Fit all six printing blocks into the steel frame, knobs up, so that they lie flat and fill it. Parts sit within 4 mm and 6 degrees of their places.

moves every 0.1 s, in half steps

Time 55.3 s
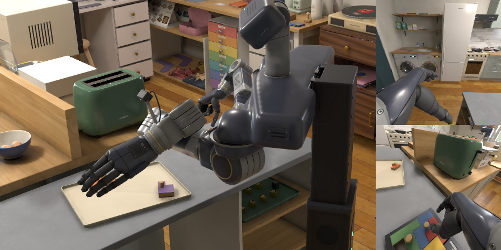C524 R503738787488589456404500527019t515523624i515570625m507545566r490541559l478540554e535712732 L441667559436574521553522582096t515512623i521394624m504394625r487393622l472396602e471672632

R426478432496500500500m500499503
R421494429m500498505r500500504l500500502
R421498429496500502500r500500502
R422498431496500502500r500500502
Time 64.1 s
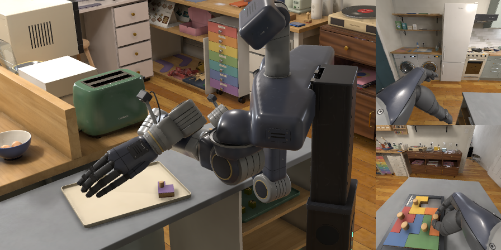C524 R526747770474581552589499546004t515532624i516558625m507545563r490543556l478541551e552743671 L441667559436574522553522582096t515512623i521394624m504394625r487393622l472396602e471672632

hold
R502500498
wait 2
Rt500507498i501493498
R502500498t500502499i500498499
Rt500499500i500501500
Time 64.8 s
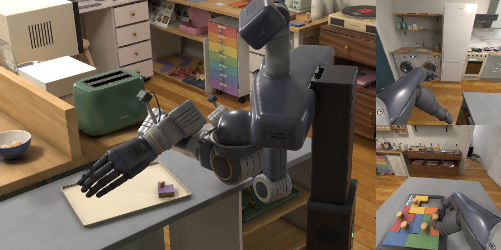C524 R526748770474581552589499546005t515532624i516558626m507545563r490543556l478541551e552743671 L441667559436574522553522582096t515512623i521394624m504394625r487393622l472396602e471672632

R502496500t500498500i500502500
R502482500t500497500i499503500
R499464494500498500500t500496500i499504500
R484446477500490500500t500491500i499511500m500498503r500498503l500499502
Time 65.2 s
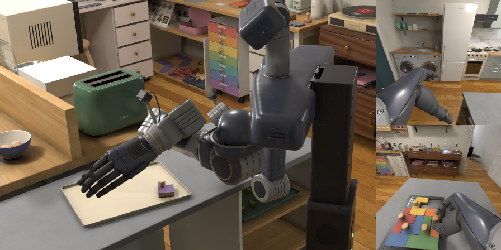C524 R526744770473581551588499547010t515529624i515562626m507545563r490543556l478541551e550743672 L441667559436574521553522582096t515512623i521394624m504394625r487393622l472396602e471672632

R468440457500484500500t500494500m500499507r500497504l501498505
R452456436498478500500m500499505r500499505l500499504
R443480423498476498500m499500506r500499503
R439494419498476498500m499500505r500500502l500500502
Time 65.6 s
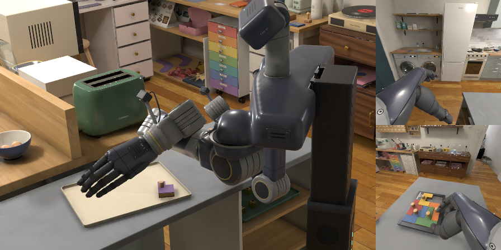C524 R516735757467582546580499560019t515523624i515571626m507543569r490541561l478540555e552743672 L441667559436574521553522582096t515512623i521394624m504394625r487393622l472396602e471672632

R436498417498476500500m499500505r500500502
R436500417498476500500m500500502r500500502
R436500417498474498500m500501502r500500502l500500502
R437502419498474498500r500500502
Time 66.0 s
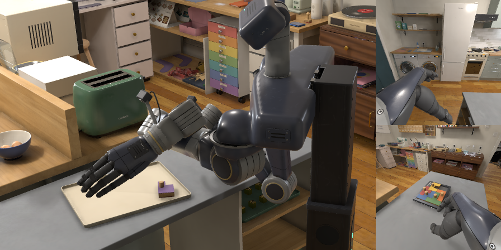C524 R501735739459583539568499573020t515522624i515572626m506543573r490541563l478540557e558743672 L441667559436574521553522582096t515512623i521394624m504394625r487393622l472396602e471672632

R437500419498476500500r500500502
R436500417498476500500r500500502l501500501
R438500417498476498500
R439500419498476498500
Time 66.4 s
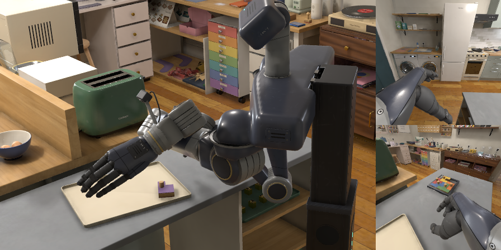C524 R487735720454584530554499584020t515522624i515572626m506544574r490541565l479540559e555743673 L441667559436574521553522582096t515512623i521394624m504394625r487393622l472396602e471672632

R437498419498474498500
R437500419498474500500
R439502421498476500500
R446508431498478498500
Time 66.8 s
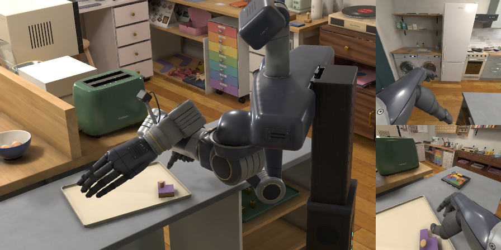C524 R473735702450584520537500593020t515522624i515572626m506544574r490541566l479540559e548743672 L441667559436574521553522582096t515512623i521394624m504394625r487393622l472396602e471672632

R457514444498482498500e483496485
R473518462500488500500
R486520479
R495516492
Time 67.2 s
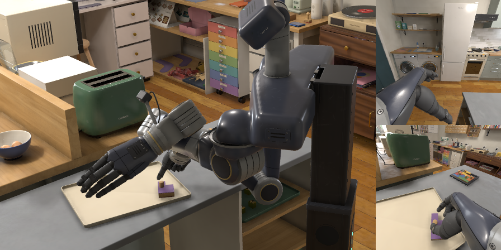C524 R466739693449585516529499596020t515522624i515572626m506544574r490541566l479540559e546742670 L441667559436574522553522582096t515512623i521394624m504394625r487393622l472396602e471672632

R500510498
hold
hold
hold
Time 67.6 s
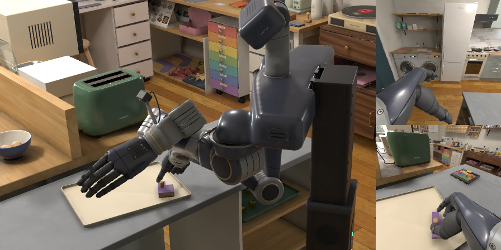C524 R466740693449585516529500596020t515522624i515572626m506544574r490541566l479540559e547742670 L441667559436574522553522582096t515512623i521394624m504394625r487393622l472396602e471672632

R504510502498498500500t500504501i500494500
R504522502
R502526502t500504500i500494500
R502526502t500506500i500493500
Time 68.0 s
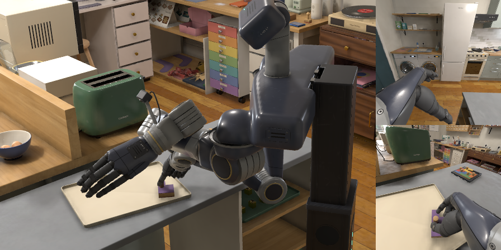C524 R466745693449585514528500596013t515526625i515566626m506544574r490541566l479540559e550743671 L441667559436574522553522582096t515512623i521394624m504394625r487393622l472396602e471672632

R502520500t500506500i501494500
R502512500t500505500i501493500
R502506500t500505500i501493500
R502502500t500506500i501494500
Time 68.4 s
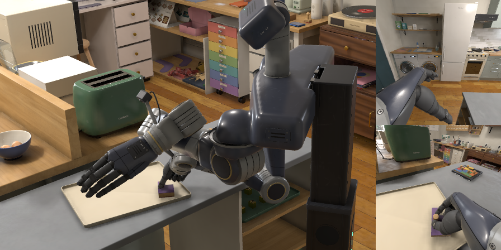C524 R466748693449585514528500596005t515531625i516559626m506544574r490541566l479540559e551743672 L441667559436574522553522582096t515512623i521394624m504394625r487393622l472396602e471672632

Rt500503499i500496499
Rt501508497i501492497m500500498r500500499l500500499
Rt501511496i502489495m500500497r500500497l500500497
hold
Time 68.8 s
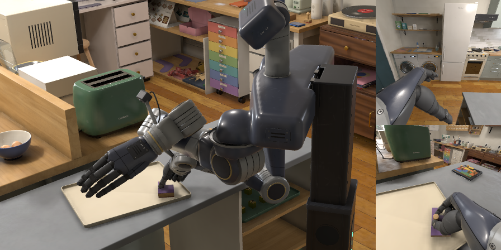C524 R466748693449585514528500596004t515532624i516558626m506544572r490541564l479540557e552743672 L441667559436574522553522582096t515512623i521394624m504394625r487393622l472396602e471672632

Rt501512496i502489496m500500497r500500497
R502490500t501512497m500500497r500500497l501501498
R502478500m500500497l501501498
R504462502m500500497r500500497l501501498
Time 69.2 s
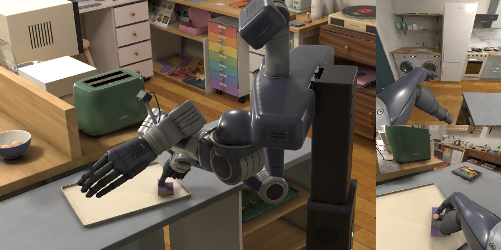C524 R466745693449585514528500596004t515533625i516559626m506544569r490541561l479540555e550743672 L441667559436574522553522582096t515512623i521394624m504394625r487393622l472396602e471672632

R509452509500498500500m500500497l500500498
R527448536500490500500m500500497r500501497l500500498
R550452564500484500500
R561470581500482500500m500500497r500501498l500501498
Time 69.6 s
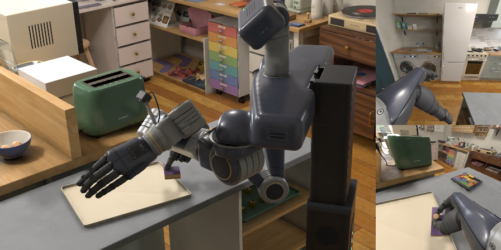C524 R473735703448585510519501598004t515533625i516559626m506544566r490541558l479541552e552743672 L441667559436574522553522582096t515512623i521394624m504394625r487393622l472396602e471672632

R566488589500482502500
R568496590500482502500m500500497r499501499
R568498588500484500500
R566498589500484500500
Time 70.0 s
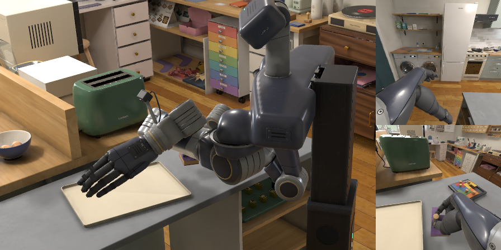C524 R487734723447585502506502600004t515533625i516559626m506544563r490542557l478542551e567742673 L441667559436574522553522582096t515512623i521394624m504394625r487393622l472396602e471672632

R564498589500482500500
R566498589500482500500
R566498589502482502500
R566500589502482500500
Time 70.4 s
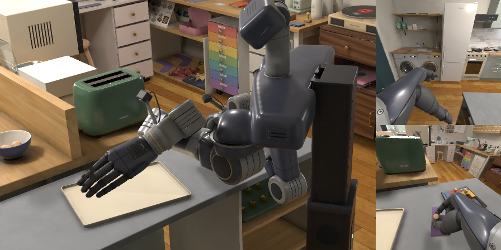C524 R501734743447585495493501600004t515533625i516559626m506544563r490542557l478542551e563742668 L441667559436574522553522582096t515512623i521394624m504394625r487393622l472396602e471672632

R566500589500482500500
R564500587500482500500
R564500587502480500500
R566498587502480500500
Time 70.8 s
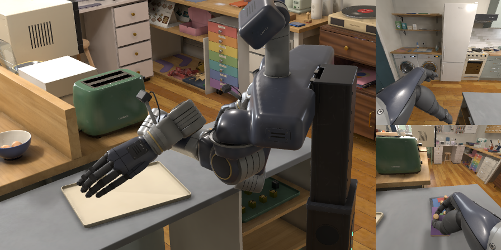C524 R515734762448584487479502598004t515533625i516559626m506544563r490542557l478542551e535740682 L441667559436574522553522582096t515512623i521394624m504394625r487393622l472396602e471672632

R566498589502482500500
R566504589502482498500
R566510583502484498500
R552518564502488498500
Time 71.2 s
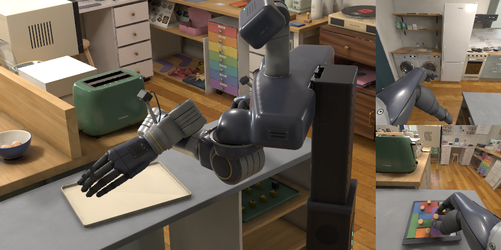C524 R529736781450584481466501594004t515533625i516559626m506544563r490542557l478542551e530730708 L441667559436574522553522582096t515512623i521394624m504394625r487393622l472396602e471672632

R534526541502494498500
R516524517500498500500
R504516502500500500500
R502510498
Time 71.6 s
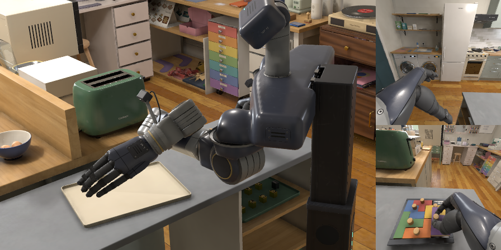C524 R532741785451584479463502593004t515533625i516559626m506544563r490542557l478542551e533728713 L441667559436574522553522582096t515512623i521394624m504394625r487393622l472396602e471672632

R500504498
hold
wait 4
R502498496
hold
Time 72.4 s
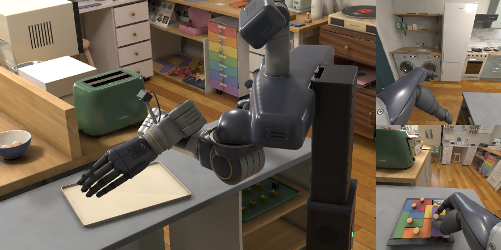C524 R532741785451585479464502593004t515533625i516559626m506544563r490542557l478542551e533729712 L441667559436574521553522582096t515512623i521394624m504394625r487393622l472396602e471672632

hold
hold
R498502496501498494500
R498506496501496490500
R498506496501496492500t502512497m500501500r500501499e494500499
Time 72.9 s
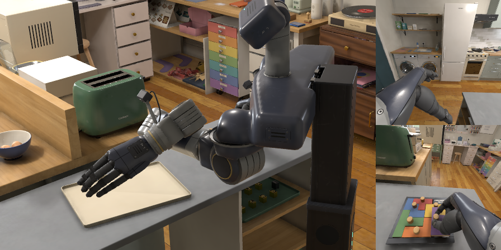C524 R531742784454586479462503593004t515533625i516559626m506544563r490542557l478542551e533729711 L441667559436574521553522582096t515512623i521394624m504394625r487393622l472396602e471672632

R500504496
R502502498
hold
R504500500
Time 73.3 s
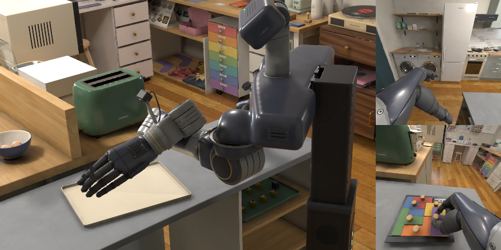C524 R531743784456587479462503592004t516533625i516559626m506545563r490543556l478542551e532729711 L441667559436574521553522582096t515512623i521394624m504394625r487393622l472396602e471672632

R502500500
R498500500
hold
R498500496
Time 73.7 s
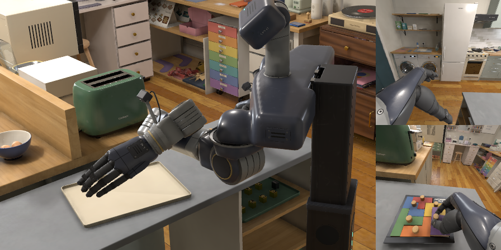C524 R531744785456587479462503592004t516533625i516559626m506545563r490543556l478542551e532729711 L441667559436574521553522582096t515512623i521394624m504394625r487393622l472396602e471672632

R500504496
R502506498
R502508498
R502510498
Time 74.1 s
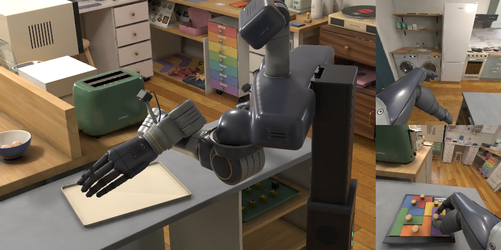C524 R531746785456587479462503592004t516533625i516559626m506545563r490543556l478542551e532730710 L441667559436574521553522582096t515512623i521394624m504394625r487393622l472396602e471672632

R502510496
R502508496
R502504498
hold
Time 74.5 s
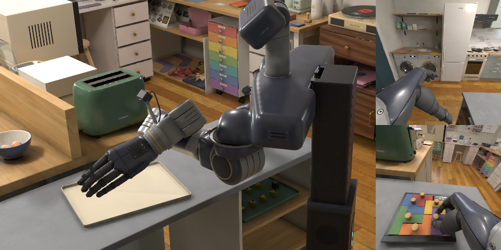C524 R531748784456587479462503592004t516533625i516559626m506545563r490543556l478542551e533730709 L441667559436574521553522582096t515512623i521394624m504394625r487393622l472396602e471672632

hold
hold
Rt501506498i501494498
R502500498t500501500i500499500
Rt500498500i500502500
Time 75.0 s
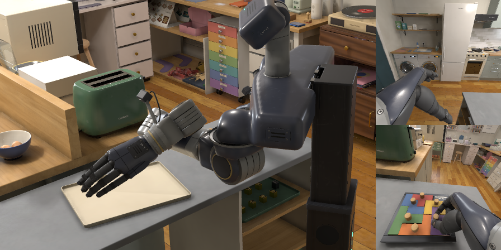C524 R531748785456587479462503592005t516532625i517559626m506545563r490543556l478542551e533730709 L441667559436574521553522582096t515512623i521394624m504394625r487393622l472396602e471672632

R502494496t500497500i500503500
R500480496t500496500i499504500
R500462496500504500500t500493500i499508500m500500502r500499502l500499502
R505434484500516500500t500486500i499515500m500498506r500497503l500499504
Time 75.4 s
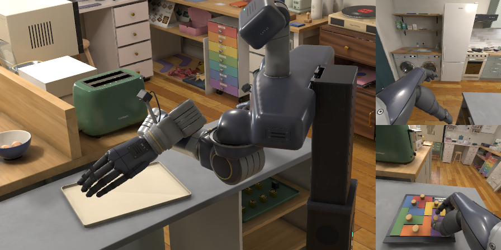C524 R531744784456587480463503593012t516528625i516564626m506545563r490543556l478541551e532730710 L441667559436574521553522582096t515512623i521394624m504394625r487393622l472396602e471672632

R509410463500528500500t500485499i500516499m500499505r500498506l500499503
R514414434500538500500i500512499m500498508r500499504l501499505
R519432414500542500500m500500506
R519448414500538502500m500500505r500500502l501499504
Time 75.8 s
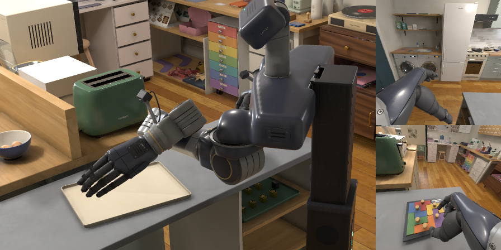C524 R534727773452587493489502599033t515514624i516580625m506543572r490540562l479540557e529732704 L441667559436574521553522582096t515512623i521394624m504394625r487393622l472396602e471672632

R517462424498532502500r500500502e492514461
R513474445498524500500m500500501r500500502
R509482463498516500500m500500501r500500502l500500501
R504492480r500500502
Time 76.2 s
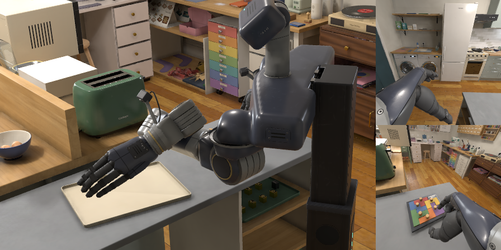C524 R536720761451587502509502600034t515513624i516581625m506544574r490540564l479539559e529734697 L441667559436574521553522582096t515512623i521394624m504394625r487393622l472396602e471672632

Rr500500502
R502500498500500500500
hold
hold
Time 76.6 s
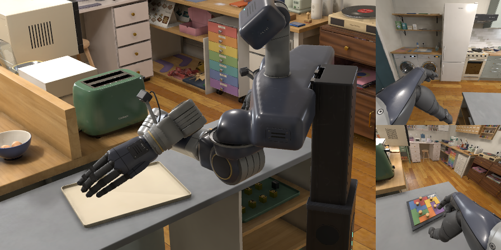C524 R536720760451587502509502600034t515513624i516581625m506544574r490540566l478539559e529735697 L441667559436574521553522582096t515512623i521394624m504394625r487393622l472396602e471672632

hold
hold
hold
hold
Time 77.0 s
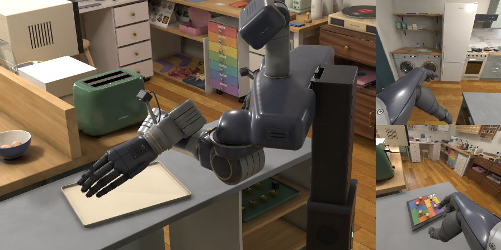C524 R536720760451587502509503600034t515513624i516581625m506544574r490540566l478539559e529735697 L441667559436574521553522582096t515512623i521394624m504394625r487393622l472396602e471672632

done
